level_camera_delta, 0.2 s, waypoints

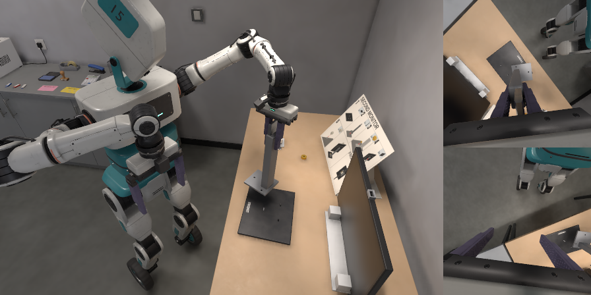R -184 626 538, 0 100 0, 68 0 73, 128. L 163 641 777, -1 100 0, -74 -1 67, 30. Base. Camera 965, -2 65 76, 100 2 0

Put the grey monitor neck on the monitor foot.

R500501500 L539535443499455499470 B500500500
